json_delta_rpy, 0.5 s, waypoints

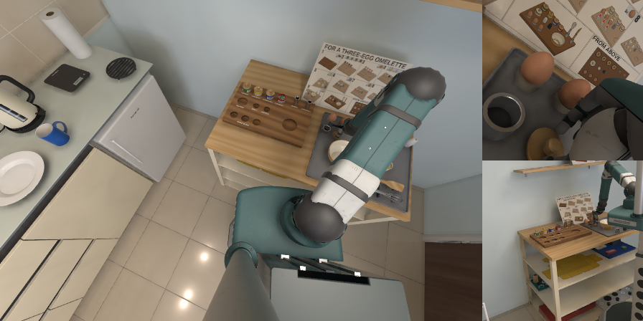R 557 -295 892, 0 0 -100, 85 -53 0, 19, tips 15 23 124, 15 71 125, 6 43 74. Base. Camera -2 178 1727, 39 4 -92, 10 -100 0

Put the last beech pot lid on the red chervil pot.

{"arm": {"rotation": {"roll": 0.1, "pitch": -0.1, "yaw": 0.1}, "grip": 0.06, "thumb": {"thumb_x": 0.1, "thumb_y": 8.4, "thumb_z": 0.0}, "index": {"index_x": 0.1, "index_y": -9.6, "index_z": 0.1}, "middle": {"middle_x": -0.1, "middle_y": 0.3, "middle_z": -0.6}}}
